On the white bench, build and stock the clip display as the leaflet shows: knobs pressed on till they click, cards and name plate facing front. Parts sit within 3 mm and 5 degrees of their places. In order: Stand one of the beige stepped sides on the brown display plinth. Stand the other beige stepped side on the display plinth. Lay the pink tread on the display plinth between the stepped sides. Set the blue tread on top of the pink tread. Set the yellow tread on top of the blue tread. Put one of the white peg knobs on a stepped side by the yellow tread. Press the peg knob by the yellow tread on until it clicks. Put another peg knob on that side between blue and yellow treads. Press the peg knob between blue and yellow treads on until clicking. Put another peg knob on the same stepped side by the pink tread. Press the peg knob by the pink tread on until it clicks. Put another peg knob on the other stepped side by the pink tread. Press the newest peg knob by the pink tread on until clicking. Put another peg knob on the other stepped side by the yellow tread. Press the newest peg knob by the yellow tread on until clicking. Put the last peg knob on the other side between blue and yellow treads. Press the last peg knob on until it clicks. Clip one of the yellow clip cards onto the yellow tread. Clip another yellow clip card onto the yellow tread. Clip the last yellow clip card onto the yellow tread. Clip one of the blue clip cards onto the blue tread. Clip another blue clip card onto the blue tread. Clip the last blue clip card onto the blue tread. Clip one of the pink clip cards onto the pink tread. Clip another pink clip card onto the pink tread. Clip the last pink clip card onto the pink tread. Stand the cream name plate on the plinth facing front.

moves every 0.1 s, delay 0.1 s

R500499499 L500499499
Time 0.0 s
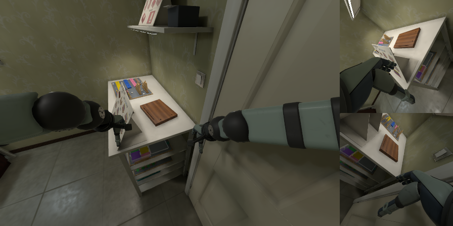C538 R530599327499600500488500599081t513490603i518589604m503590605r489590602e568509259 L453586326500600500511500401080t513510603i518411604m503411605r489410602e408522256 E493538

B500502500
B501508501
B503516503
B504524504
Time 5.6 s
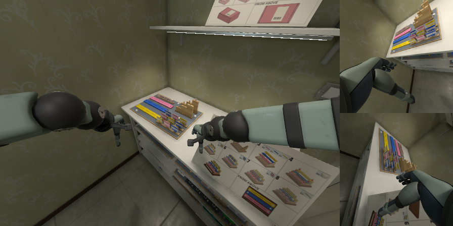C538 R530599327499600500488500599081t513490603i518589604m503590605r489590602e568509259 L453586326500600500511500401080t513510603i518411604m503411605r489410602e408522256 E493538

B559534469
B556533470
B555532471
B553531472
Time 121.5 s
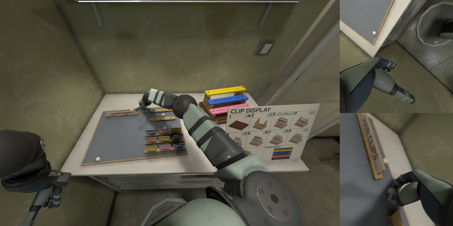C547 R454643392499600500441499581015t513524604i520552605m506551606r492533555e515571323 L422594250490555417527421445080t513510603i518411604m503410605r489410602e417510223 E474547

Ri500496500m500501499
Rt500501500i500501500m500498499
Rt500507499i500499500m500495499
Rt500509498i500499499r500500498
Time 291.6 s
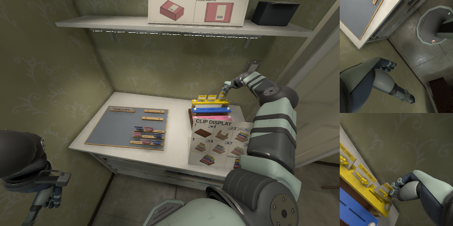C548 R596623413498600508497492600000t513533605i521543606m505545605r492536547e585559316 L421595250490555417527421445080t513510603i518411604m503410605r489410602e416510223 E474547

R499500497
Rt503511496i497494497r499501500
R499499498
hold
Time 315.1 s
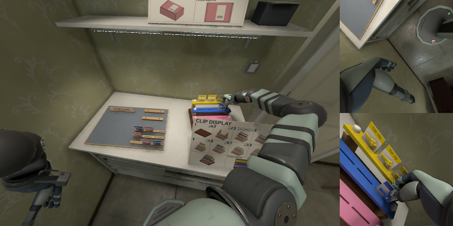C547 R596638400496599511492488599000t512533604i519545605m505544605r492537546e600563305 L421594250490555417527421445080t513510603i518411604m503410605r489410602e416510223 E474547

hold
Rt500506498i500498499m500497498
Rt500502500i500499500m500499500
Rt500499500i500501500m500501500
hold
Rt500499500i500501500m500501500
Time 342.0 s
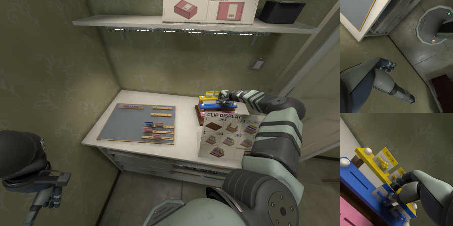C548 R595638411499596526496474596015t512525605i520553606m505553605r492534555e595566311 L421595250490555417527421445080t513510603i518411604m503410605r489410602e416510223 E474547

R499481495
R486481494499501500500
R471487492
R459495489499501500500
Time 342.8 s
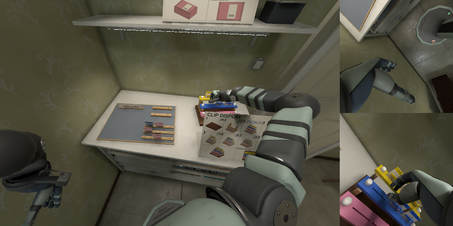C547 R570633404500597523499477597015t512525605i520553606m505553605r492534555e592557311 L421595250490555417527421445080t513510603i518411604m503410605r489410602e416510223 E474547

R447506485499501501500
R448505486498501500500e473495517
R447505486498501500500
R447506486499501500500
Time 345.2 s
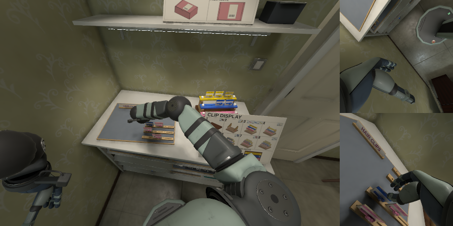C547 R463652377500599512508488599015t512525605i520553606m505553605r492534555e509570320 L422595250490555417527421445080t513510603i518411604m503410605r489410602e417510223 E474547

hold
hold
R503499500
hold
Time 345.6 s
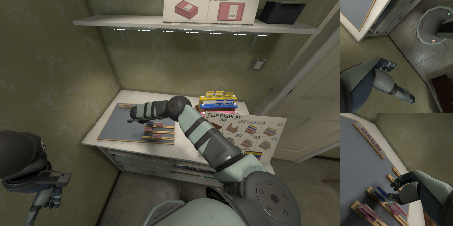C547 R463652377500599512508488599015t512525605i520553606m505553605r492534555e510570320 L422595250490555417527421445080t513510603i518411604m503410605r489410602e417510223 E474547

hold
R501500499
hold
hold
R500505499
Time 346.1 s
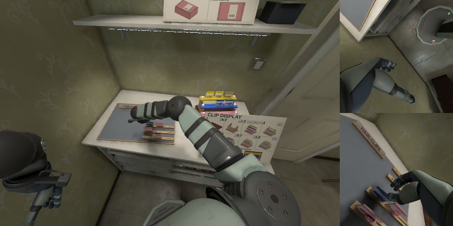C547 R463653377500599512508488599015t512525605i520553606m505553605r492534555e510570320 L422595250490555417527421445080t513510603i518411604m503410605r489410602e417510223 E474547

R499513498501499500500
R499516498
R500515498
R501509499
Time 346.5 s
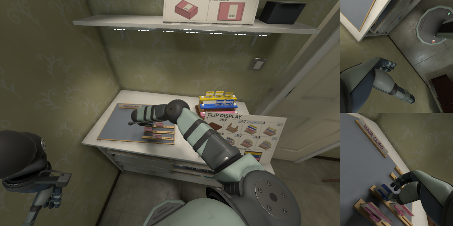C547 R462659377500599513508487599015t512525605i520553606m505553605r492534555e508575319 L422595250490555417527421445080t513510603i518411604m503410605r489410602e417510223 E474547

hold
R501499499500500501500
hold
hold
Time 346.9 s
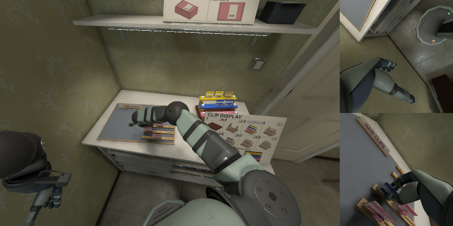C547 R462660377499599512508488599015t512525605i520553606m505553605r492534555e508576319 L422595250490555417527421445080t513510603i518411604m503410605r489410602e417510223 E474547

Rt500504500i500496500m500498500
Rt500506500i500494500m500495500
Rt500506500i500494500
Rt500506500i500494500m500495500
Rt500506500i500494500m500495500
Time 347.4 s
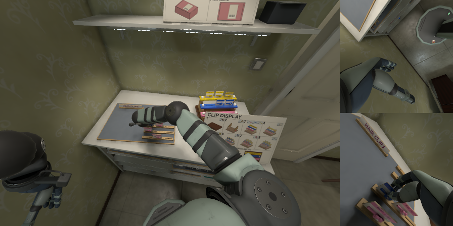C547 R462660377499599512508488599004t512531605i520547606m505549605r492534555e508576319 L422595250490555417527421445080t513510603i518411604m503410605r489410602e417510223 E474547

Rt500505499m500495500
Rt500502499i499497499m500497500
Rt501507498i498496498m500499499
Rt501512496i498495498m500498498r500500497
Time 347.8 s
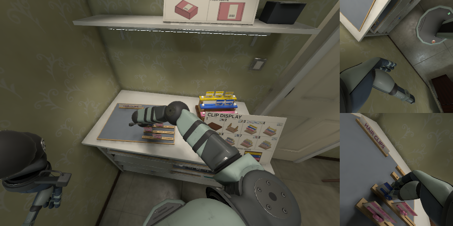C547 R462660377499599513508488599000t512532605i520544606m505545606r492534555e508576319 L422595250490555417527421445080t513510603i518411604m503410605r489410602e417510223 E474547

hold
hold
Rt501511496r500500498
R502495499r500500498
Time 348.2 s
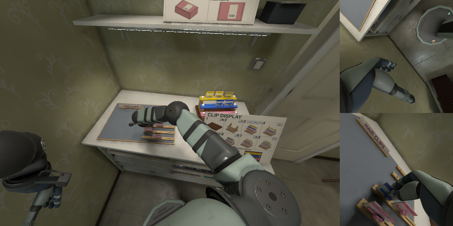C547 R462660377499599512508488599000t512533605i520543606m505544605r492534552e508576319 L422595250490555417527421445080t513510603i518411604m503410605r489410602e417510223 E474547

R502485499
R504473500r500500498
R510463501
R520461504i500499499m499496498r500500498
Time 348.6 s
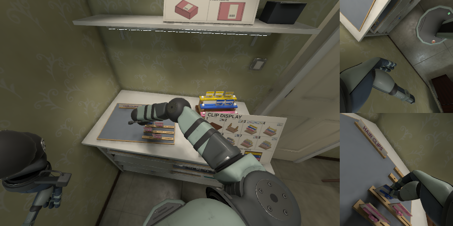C547 R464652377499599513508487599000t511533605i519542605m506546605r492534550e512567321 L422595250490555417527421445080t513510603i518411604m503410605r489410602e417510223 E474547

R535469509499499500500e536475513
R547478512499498500500
R551481514t503511496r500501499
R551481514499499500500
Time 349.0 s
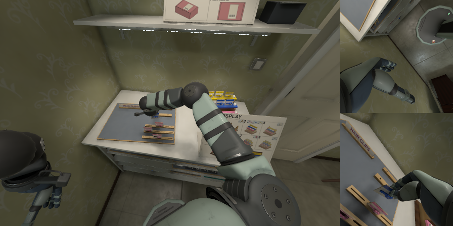C547 R479639381499599512506488599000t511533605i520542605m505546605r492534549e530556326 L422594250490555417527421445080t513510603i518411604m503410605r489410602e417510223 E474547

R550482513
R551482513499498499500
R550483513r499501499
R551485514500499500500e546496496
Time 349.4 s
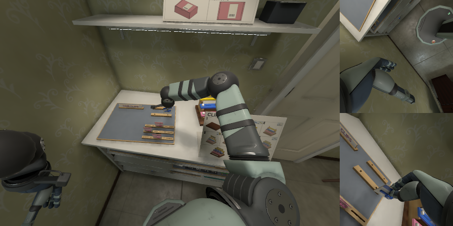C547 R501631387499599511503489599000t511533605i520542605m505546605r492535548e551549325 L422594250490555417527421445080t513510603i518411604m503410605r489410602e417510223 E474547

R552488514500499500500e546500494
R552490514499499500500
R552492514499498500500
R551494514
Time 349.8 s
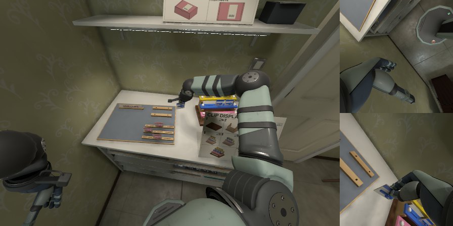C548 R524627394498599510502490599000t511533605i520542605m505546605r491536547e570549321 L421595250490555417527421445080t513510603i518411604m503410605r489410602e416510223 E474547

R552497513500499500500
R551498513500499500500
R552500514500498500500
R551502514e519513493
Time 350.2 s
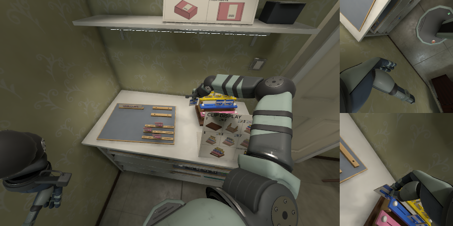C547 R547626401498599510499490599000t511533605i520542605m505546605r491536547e583552316 L421595250490555417527421445080t513510603i518411604m503410605r489410602e416510223 E474547

R552502514499499499500e514513495
R550502513499499499500
R546502512500499500500
R537506509500499500500
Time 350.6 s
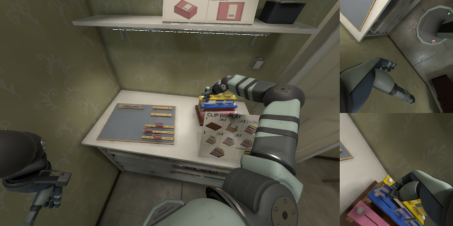C547 R569627407498600509497491600000t511533605i520542605m505546605r491536547e588557314 L421595250490555417527421445080t513510603i518411604m503410605r489410602e416510223 E474547

R519512504
R504514500
R499507499
hold
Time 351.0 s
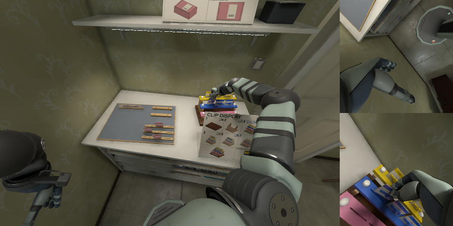C548 R577633410498600509496491600000t511533605i520542606m505546605r491536547e587561316 L421595250490555417527421445080t513510603i518411604m503410605r489410602e416510223 E474547

hold
hold
R500499498
hold
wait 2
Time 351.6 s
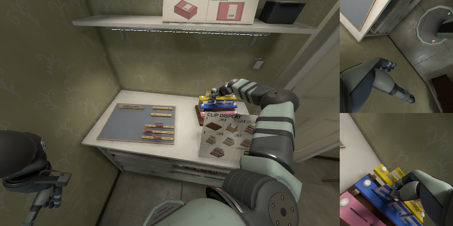C548 R577633410498600509496491600000t511533605i520542606m505546605r491536547e587561316 L421595250490555417527421445080t513510603i518411604m503410605r489410602e416510223 E474547

hold
hold
R498498497
hold
Rt504511496
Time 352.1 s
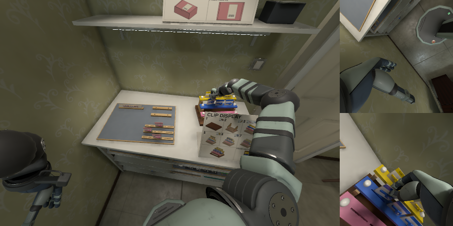C547 R576632409498600509496491600000t512533605i520543606m505546605r491536547e588560315 L421595250490555417527421445080t513510603i518411604m503410605r489410602e416510223 E474547

R499499498
hold
hold
R499499498500501500500
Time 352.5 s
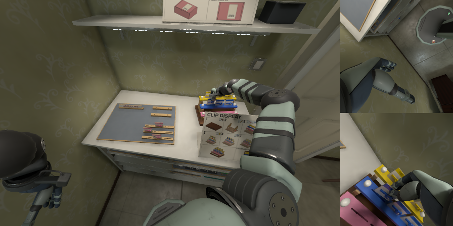C548 R576633409498600509496491600000t512534604i520543606m505546605r491536547e588560315 L421595250490555417527421445080t513510603i518411604m503410605r489410602e416510223 E474547

R499500498500503500500
R498500499499504499500
R498500499499504499500
R498500499500505499500
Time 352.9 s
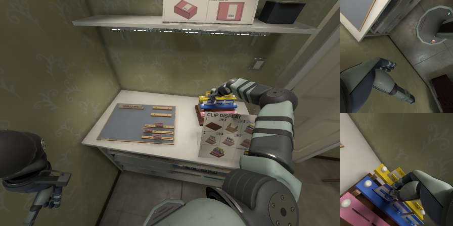C547 R576633410499600508501492600000t512534604i520543606m505546605r491536547e586560316 L421595250490555417527421445080t513510603i518411604m503410605r489410602e416510223 E474547

R499501498500505499500
R499500498499505499500
R498500498499505500500
R498500499500505500500
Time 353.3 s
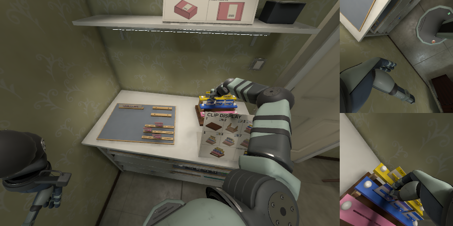C547 R575634409501600507509493599000t512534604i520543606m505546605r491536547e584560318 L421595250490555417527421445080t513510603i518411604m503410605r489410602e416510223 E474547

R499501499500504499500
hold
hold
R499498498500501500500t502510497
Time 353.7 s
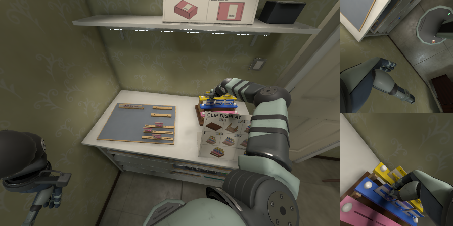C548 R575635410502600506513494599000t512534604i520543606m505546605r491536547e583560318 L421595250490555417527421445080t513510603i518411604m503410605r489410602e416510223 E474547

hold
R499498498500500500500
hold
hold
R500499499501498499500
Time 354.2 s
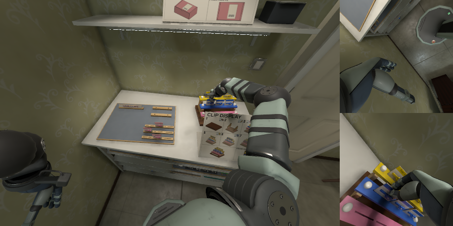C548 R575635409502600506513494599000t512534605i520543606m505546605r491536547e583560318 L421595250490555417527421445080t513510603i518411604m503410605r489410602e416510223 E474547

R500499499501497499500
R500499498501497499500
R499499498501498499500
hold
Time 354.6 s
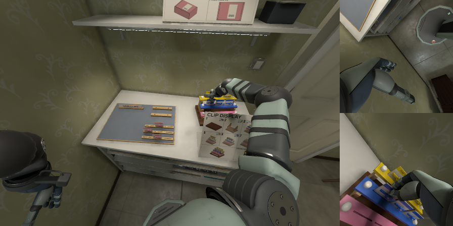C547 R575635410503600508509492599000t512534605i520543606m505546605r491536547e583560318 L421595250490555417527421445080t513510603i518411604m503410605r489410602e416510223 E474547

R499499499500499499500
hold
R500499498500500500500
hold
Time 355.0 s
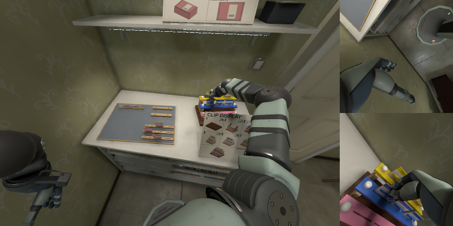C548 R575635410504600507508492599000t512534605i520543606m505546605r491536547e583560318 L421595250490555417527421445080t513510603i518411604m503410605r489410602e416510223 E474547

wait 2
R499499498
R500500498500501500500
R500501498
hold
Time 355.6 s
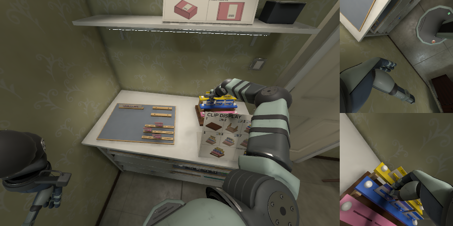C547 R576635410503600507509492599000t512534605i520543606m505546605r491536547e583560318 L421595250490555417527421445080t513510603i518411604m503410605r489410602e416510223 E474547

R499499499
R499499499
R499499499
R498499499
